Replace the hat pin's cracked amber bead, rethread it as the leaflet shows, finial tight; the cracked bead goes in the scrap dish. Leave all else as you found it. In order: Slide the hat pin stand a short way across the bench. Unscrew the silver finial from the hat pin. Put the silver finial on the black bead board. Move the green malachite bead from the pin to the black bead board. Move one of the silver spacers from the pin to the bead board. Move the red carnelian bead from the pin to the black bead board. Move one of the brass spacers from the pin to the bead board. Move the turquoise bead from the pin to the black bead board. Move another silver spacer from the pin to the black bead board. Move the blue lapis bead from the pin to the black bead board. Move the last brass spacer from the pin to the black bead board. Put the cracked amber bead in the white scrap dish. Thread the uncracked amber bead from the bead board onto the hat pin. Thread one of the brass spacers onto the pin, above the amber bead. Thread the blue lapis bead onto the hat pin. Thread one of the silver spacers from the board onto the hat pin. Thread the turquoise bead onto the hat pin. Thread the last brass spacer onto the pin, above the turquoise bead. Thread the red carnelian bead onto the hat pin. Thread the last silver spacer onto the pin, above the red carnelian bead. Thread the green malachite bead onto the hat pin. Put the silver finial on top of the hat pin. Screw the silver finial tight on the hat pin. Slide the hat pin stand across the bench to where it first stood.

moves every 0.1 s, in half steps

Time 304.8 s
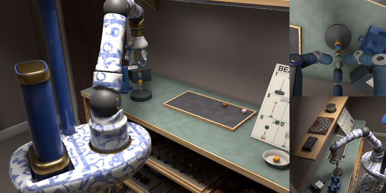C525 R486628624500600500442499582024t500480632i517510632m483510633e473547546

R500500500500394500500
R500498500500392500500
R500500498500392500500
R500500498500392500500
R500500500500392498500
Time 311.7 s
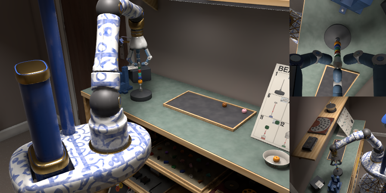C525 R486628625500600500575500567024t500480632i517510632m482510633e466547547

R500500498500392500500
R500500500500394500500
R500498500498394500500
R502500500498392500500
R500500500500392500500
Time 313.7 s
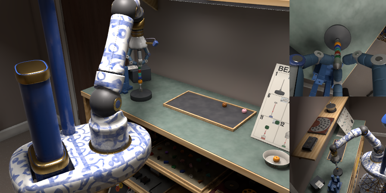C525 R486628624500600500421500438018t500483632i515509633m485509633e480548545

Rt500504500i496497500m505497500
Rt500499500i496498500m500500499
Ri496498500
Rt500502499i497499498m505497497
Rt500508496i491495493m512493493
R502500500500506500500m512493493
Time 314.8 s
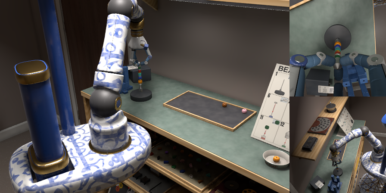C525 R486628624500600500401500516011t500487631i512506632m488508632e476547545

R502498500500604500500m516488487
R502498500500604500500
R502498500500604500500
R502498498500604500500
R504498498500602500500
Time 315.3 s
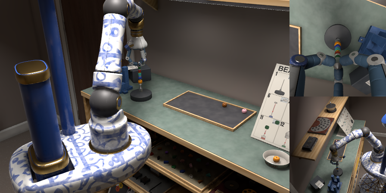C525 R486628624500600500459500591011t500487631i512505632m489509632e472547546

R504498498500604500500
R504498498500604500500
R502498498500604500500i483494487m515488486e480500505
R502498498500604502500
R502498498500606500500
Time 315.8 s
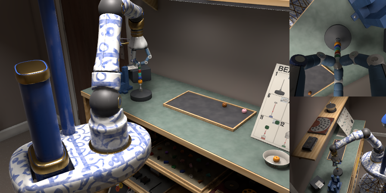C525 R486628625500600500554500584011t500487632i512505632m489508632e468547547

R504498498500606500500
R502498498500604500500
R502498498500600500500
R502498498500584500500
R502498498502564500500
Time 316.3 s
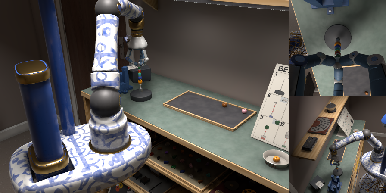C525 R486628625499600500599501512011t500487632i512505632m489508632e464547548

R502498498502554500500
R502498498500554500500
R502498498498554500500t500511492i482495487m515487486
R502498498500554500500
R502498498500554498500
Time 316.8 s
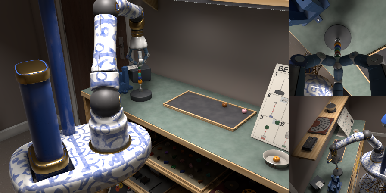C525 R486628625500600500592500462011t500486632i511505632m489508632e462547549

R502498498500554498500
R500498498500554500500
R500498498500552500500e486502503
R500498498500552500500
R500498498500552500500i483496488
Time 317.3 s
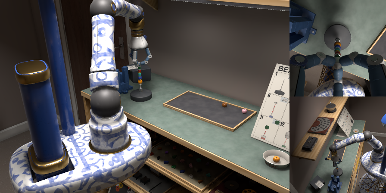C525 R486628625500600500562500421011t500486632i511506632m488508632e459548550

R500498498500554500500
R500498500500554500500
R500498500500552500500
R500498500500552498500
R500498500500554498500
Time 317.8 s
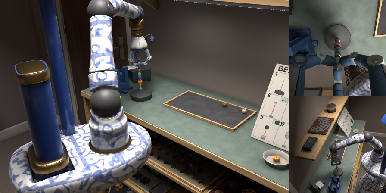C525 R486628625500600500514500401011t500486631i511506632m488508632e457548551

R500498500500550500500
R500498500500530500500
Rt501509493i485496490m514488487
Rt501507495i488498493m511490490
hold
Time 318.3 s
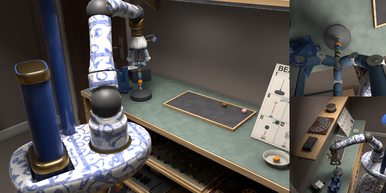C525 R486628625500600500496500400011t500486631i511507632m487508632e456549551

Rt500505497i491498495m509492493
R500498500500498500500t500502499i497499498m504497498
R500498500500496500500t500499500i500499500m501500500
Ri501500500m500501500
R500500500500492500500t500498499i501500499m499501499
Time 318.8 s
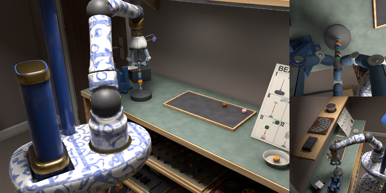C525 R486628625500600500499500400015t500485632i512507633m486509633e456549551

R500500500500454500500t500498499i502501499m499501499
R500500500500412500500t500495500i505503499m496502499
R500500498500396500500t500496501i505503500
R500500498500394500500
R500500500500394500500i502501501
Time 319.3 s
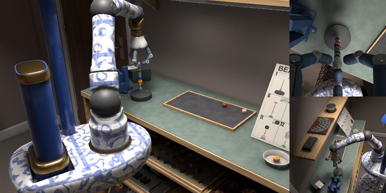C525 R486628625500600500575500434025t500480632i517510632m482511632e460548549

R502500500500394500500
R502500500500394502500
R500500498500392502500e510498497
R500498498500392500500
R498498500500394500500
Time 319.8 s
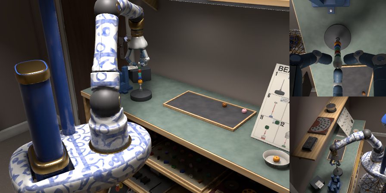C525 R486628624500600500595500531026t500480632i518511633m482511632e464547548

R502500500500394500500
R500500500500394500500
R500500498500392500500
R500500500500390500500
R500500500500394500500
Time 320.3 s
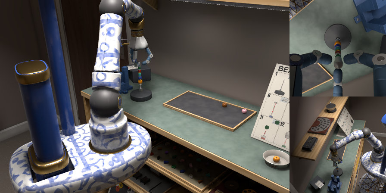C525 R486628625500600501521499598026t500480632i518511633m482511632e469546547

R500498500498394500500
R500498500498392500500
R500500500500394500500
R500500498500392500500
R500500498500392500500
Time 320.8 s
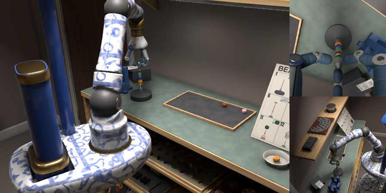C525 R486628624500600500426500568026t500480632i518511633m482511632e473547546

R500500500500394500500
R500500500500394500500e510502499
R500500500500392500500
R500500498500392500500
R500500498500392500500
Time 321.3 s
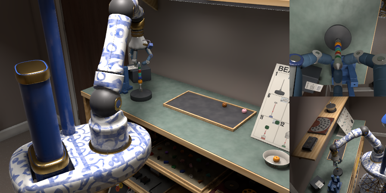C525 R486628624500600500404500471026t500480632i518511633m482511632e477547545

R500500500500394500500
R500498500500394500500
R500498500500400500500
R500500500500438500500
hold
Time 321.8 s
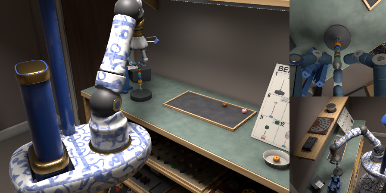C525 R486628624500600500452500412026t500480632i518511633m482511632e482548545

R500500500500498500500
hold
Rt500503500i498498500m502499500
Rt500505500i496497500m504498500
Rt500505500i496497500
Rt500504500i495498500m504497500
Rt500504500i495498500m504497500
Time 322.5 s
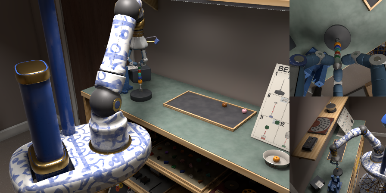C525 R486628624500600500453500412016t500485632i514508633m485509632e482548545

Rt500498500i495498500m499500500
Rt500499500i499499500m500499500
R500500498t500505497i494496495m507495495
Rt500510494i489493490m513492491
Rt500509495i490494492m512494492
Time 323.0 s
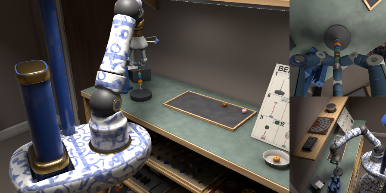C525 R486628624500600500453500412012t500486632i511506632m486507632e482548544

R500498500500508500500t500509494i489494491m512493491
R500498500500546500500i489494492m512493492
R500498500500586500500
R500498500500604500500i488494491m512492491
R500498500500608500500t500510493i486493489m514491489
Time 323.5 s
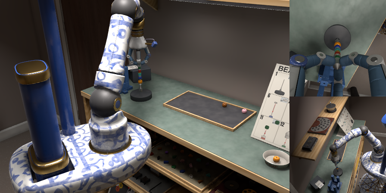C525 R486628624500600500409500458011t500486632i511506632m487508632e479548545

R502498500500610500500t500511493i485492488m515490488
R502498500500610500500t500511492i484492487m516489487
R502498500500608500500e476498504
R502498500500608500500m515489487
R502498500500608500500
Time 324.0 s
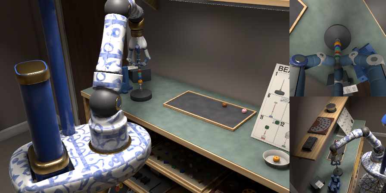C525 R486628624500600501419499558011t500487631i511505632m489509632e474547545

R504498500500604500500
R504498500498586500500
R504498500500566500500i482495487m513487488
R504498498500560500500
R504498498500558500500i481496487m511486488
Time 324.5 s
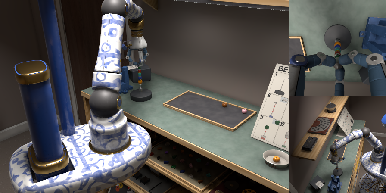C525 R485628624500600500478500598011t500487631i512503632m490510631e471547546

R504498500500556500500
R504498498500556500500
R504498498500558500500i480497487m511485488
R504498498500556500500
R504498498500542500500i480498487m510484488
